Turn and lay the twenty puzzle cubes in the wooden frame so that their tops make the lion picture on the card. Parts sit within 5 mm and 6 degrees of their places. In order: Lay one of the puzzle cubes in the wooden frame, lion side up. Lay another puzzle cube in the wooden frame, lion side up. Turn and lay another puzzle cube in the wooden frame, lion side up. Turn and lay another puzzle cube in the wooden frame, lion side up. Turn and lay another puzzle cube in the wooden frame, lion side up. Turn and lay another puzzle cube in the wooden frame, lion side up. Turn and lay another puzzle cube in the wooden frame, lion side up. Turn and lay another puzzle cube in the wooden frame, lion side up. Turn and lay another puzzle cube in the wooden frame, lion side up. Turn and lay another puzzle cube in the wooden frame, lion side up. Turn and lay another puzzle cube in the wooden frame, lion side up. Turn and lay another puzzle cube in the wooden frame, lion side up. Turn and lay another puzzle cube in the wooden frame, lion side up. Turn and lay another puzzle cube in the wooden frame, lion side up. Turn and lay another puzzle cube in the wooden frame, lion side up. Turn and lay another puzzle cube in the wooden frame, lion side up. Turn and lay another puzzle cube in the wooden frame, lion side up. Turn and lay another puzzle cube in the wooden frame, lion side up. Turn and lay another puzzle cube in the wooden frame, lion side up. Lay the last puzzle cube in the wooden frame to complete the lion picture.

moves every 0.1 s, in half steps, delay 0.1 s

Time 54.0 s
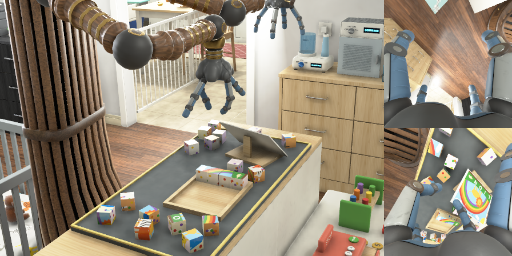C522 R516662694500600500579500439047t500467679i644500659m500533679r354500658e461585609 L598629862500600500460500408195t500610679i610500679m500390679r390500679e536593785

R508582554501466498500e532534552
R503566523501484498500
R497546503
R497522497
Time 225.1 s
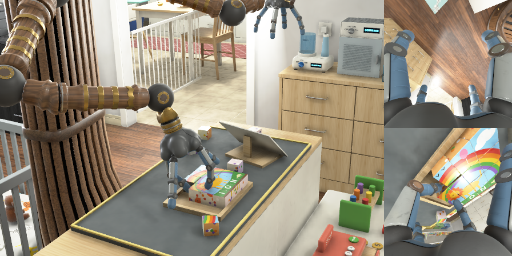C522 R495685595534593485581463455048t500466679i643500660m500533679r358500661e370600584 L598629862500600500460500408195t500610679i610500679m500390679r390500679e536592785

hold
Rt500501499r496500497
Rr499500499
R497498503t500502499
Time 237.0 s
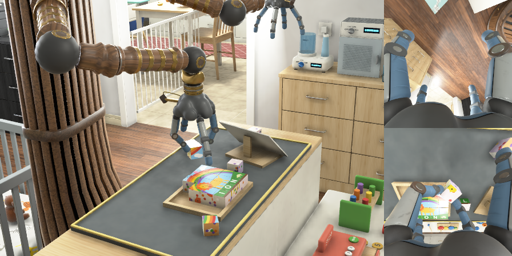C522 R493671628500600504598499520037t500472679i632500668m500528679r368500668e403577576 L597629862500600500460500408195t500610679i610500679m500390679r390500679e536592785

R455502394500542500500e418494487
R455500396497542501500
R455498394499542502500
R455500394500542500500
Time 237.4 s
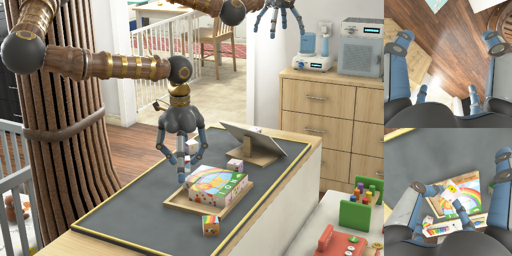C522 R484671608500600504600500492037t500472679i632500668m500528679r368500668e389576574 L598629862500600500460500408195t500610679i610500679m500390679r390500679e536592785

R455502396500542500500e438498501
R456512397498540499500e450502504
R458528402497538501500e460510506
R467548428497530501500
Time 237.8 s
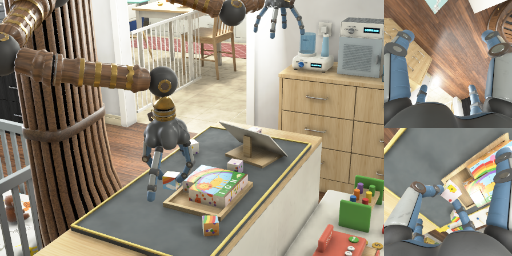C522 R475673585502600504592500461037t500472679i632500668m500528679r368500668e373577575 L597629862500600500460500408195t500610679i610500679m500390679r390500679e536592785

R479560453498518499500
R491552481498508499500
R498536499
R505516513
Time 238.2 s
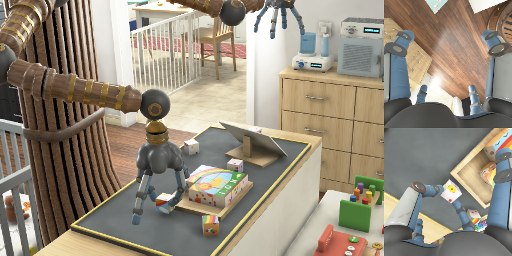C522 R471686576502600503587500450037t500472679i632500668m500528679r368500668e369584577 L598629862500600500460500408195t500610679i610500679m500390679r390500679e536592785

R510502522
R512490527
R514484528e524494495
R517484532e524494495
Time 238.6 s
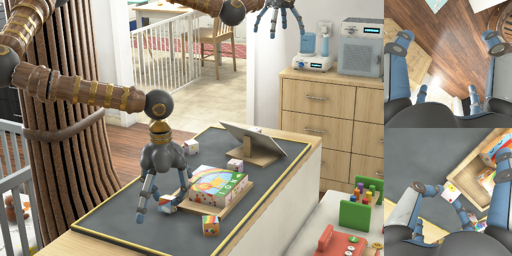C522 R474685581502600503587500450037t500472679i632500668m500528679r368500668e372584577 L598629862500600500460500408195t500610679i610500679m500390679r390500679e536592785

R518490534e527504499
R518500534e529506500
R515506531e526510501
R508508521
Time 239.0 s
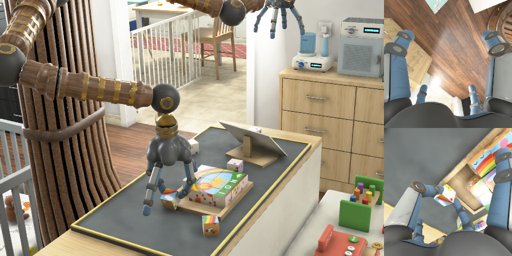C522 R478685588502600502587500450037t500472679i632500668m500528679r368500668e376585577 L598629862500600500460500408195t500610679i610500679m500390679r390500679e536592785

R502508510503500499500
R498508504
R497508501t500502499m500497499
Rt500501500m500499500
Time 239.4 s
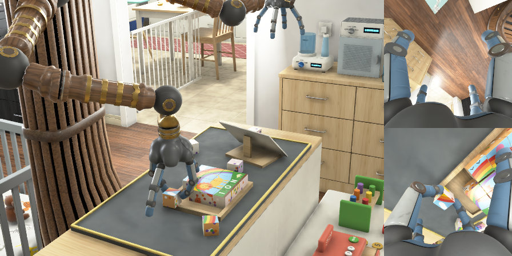C522 R478686589502600504587500450036t500472679i632500668m500528679r368500668e376586577 L598629862500600500460500408195t500610679i610500679m500390679r390500679e537593785

Rt500499500m500501500
Rt500498500m500501500
Rt500498500m500502500
Rt500497500m500503500
Rt500497500m500504500
Ri506500496r494500496
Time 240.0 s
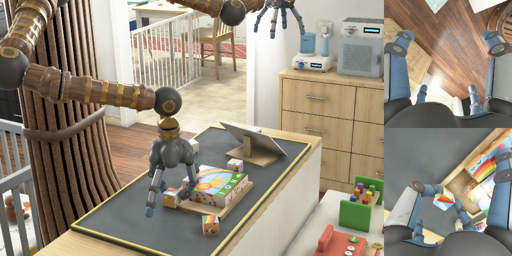C522 R478687589502600504587500450043t500469679i632500668m500531679r368500668e376587577 L598629862500600500460500408195t500610679i610500679m500390679r390500679e537593785

Ri510500493r490500493
Rt500499500i510500492r489500492
Ri508500494r492500494
R497494497i505500496r495500496
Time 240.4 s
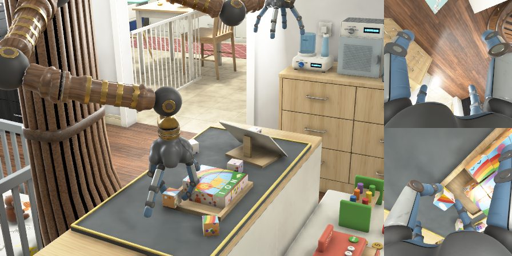C522 R478687589502600504587500450047t500467679i641500662m500534679r358500661e376587577 L598629862500600500460500408195t500610679i610500679m500390679r390500679e537593785

R494490493497500501500i503500497
R492488490497500503500r499500499
R492490490497500503500t500503500i501500499m500496500
R493492492497500503500t500508500m500491500
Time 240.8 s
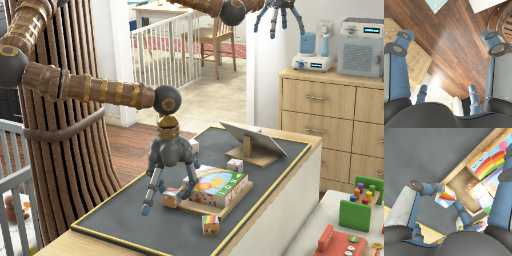C522 R477685587501600502587500450047t500467679i645500658m500534679r355500658e376585577 L598629862500600500460500408195t500610679i610500679m500390679r390500679e537593785

R495494498497500501500t500504500m500497499
Rt500504499i496500503m500494498r501500500
Ri493500506m500495497r503500502
Rt500504498i492500506m500494498r503500503
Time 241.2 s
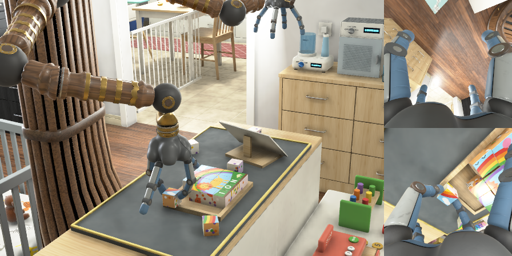C522 R476684586500600501587500450038t500472679i645500658m500529679r357500660e376584577 L598629862500600500460500408195t500610679i610500679m500390679r390500679e537593785

Ri493500506r501500501
R500496500i493500505
R500476500t500503499i494500504
R499454502500502500500i496500502r501500500
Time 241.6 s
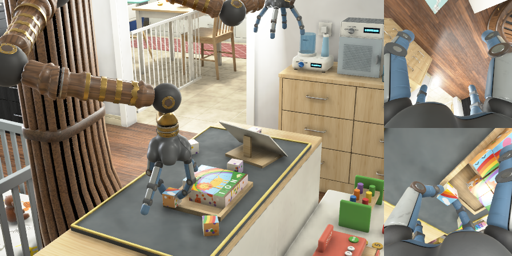C522 R477684586500600501587500450037t500472679i635500666m500528679r361500664e376583576 L598629862500600500460500408195t500610679i610500679m500390679r390500679e537593785

R500444504501514503500e508474493
R502448510506530505500e516480494
R508468512512554508500i500500501r505500503e520504500
R509490515516574509500e521528507
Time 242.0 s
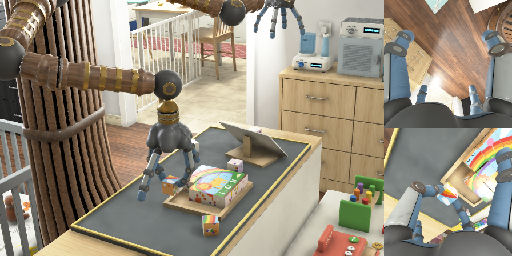C522 R477673587498600504577504436037t500472679i632500668m500528679r363500664e377580576 L597629862500600500460500408195t500610679i610500679m500390679r390500679e536592785

R509500519518584508500e510540511
R509500519522586505500e495548515
R506500520522586501500i501500499r501500501e478550519
R504500520521586498500e463552523
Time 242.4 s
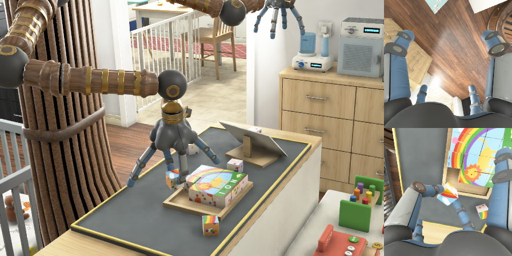C522 R480673591499598518531517407037t500472679i632500669m500528679r367500667e376587578 L598629862500600500460500408195t500610679i610500679m500390679r390500679e536592785

R504502521520584494500e452556529
R504504521519578491500i499500500r501500501e445558534
R502504516515560491500
R501504512508538493500
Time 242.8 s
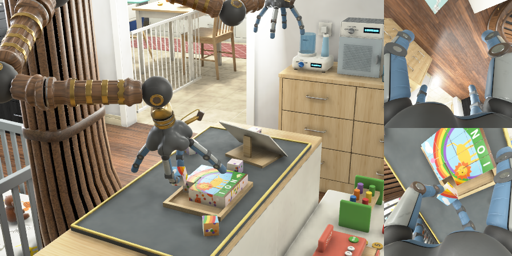C522 R482673596519594528466533412037t500472679i632500668m500528679r368500668e363601586 L597629862500600500460500408195t500610679i610500679m500390679r390500679e536592785

R499502506503518497500
hold
hold
hold
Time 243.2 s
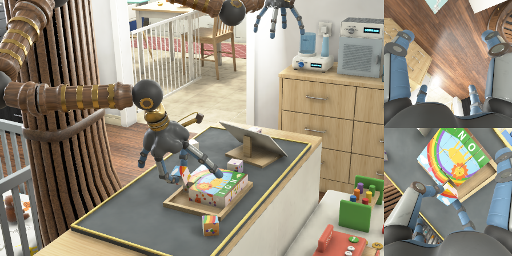C522 R482674597525593528456536418037t500472679i632500668m500528679r368500669e361603587 L598629862500600500460500408195t500610679i610500679m500390679r390500679e536592785

hold
hold
hold
R500510500504500502500
R500524500505500502500
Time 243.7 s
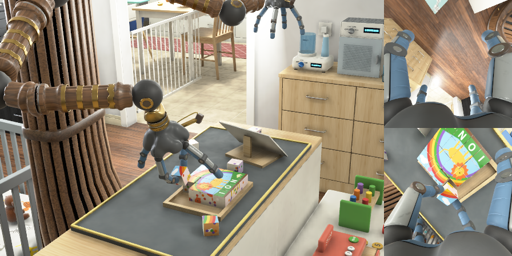C522 R482675597524593529456537418037t500472679i632500668m500528679r369500669e361604588 L597629862500600500460500408195t500610679i610500679m500390679r390500679e536592785

R503528499
R505526498
R506522501
R508518501t500504498m500496499
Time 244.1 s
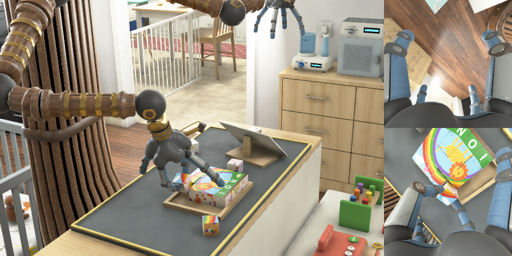C522 R484681596524592530456538419037t500472679i632500668m500528679r369500669e363607589 L598629862500600500460500408195t500610679i610500679m500390679r390500679e536592785

R504514502e514502498
R499510502
R498508499
R498508499
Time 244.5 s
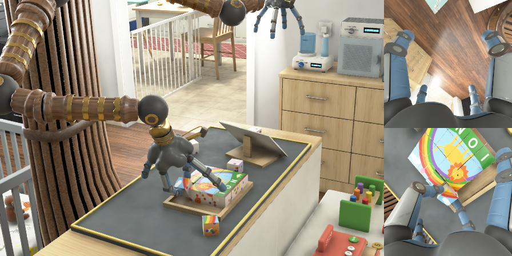C522 R484684597523592530456538418037t500473678i632500668m500529680r369500669e364607589 L598629862500600500460500408195t500610679i610500679m500390679r390500679e536592785

R499506502
R499504502t500502499m500496498
Rt500501500m500499500
R498500499t500499500m500501500
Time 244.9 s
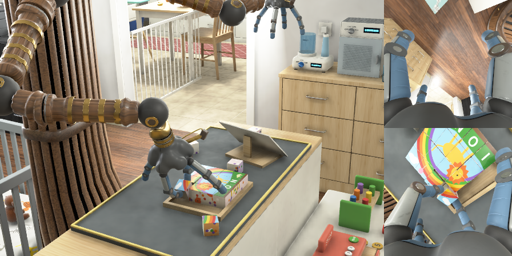C522 R484685597524592530456538418037t500472678i632500668m500529679r369500669e365608589 L598629862500600500460500408195t500610679i610500679m500390679r390500679e536592785

Rt500499500m500502500
R499498502t500498500m500502500
Rt500497500m500503500
Rt500496500m500503500
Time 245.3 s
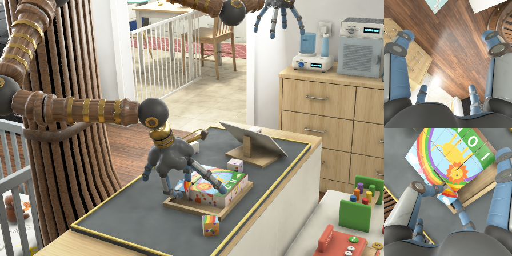C522 R485685596524592530456538419041t500471679i632500668m500531680r369500669e365608589 L598629862500600500460500408195t500610679i610500679m500390679r390500679e536592785

Rm500503500
hold
hold
Ri507500495r493500495
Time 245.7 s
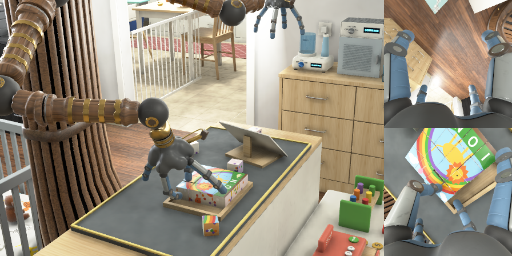C522 R485685596524592530456538418047t500467679i632500668m500534680r369500669e365608589 L598629862500600500460500408195t500610679i610500679m500390679r390500679e536592785

Ri510500493m500500499r490500492
R500498504i510500493m500499499r489500491
R502498510i508500494r492500493
R503498512i505500496r494500496
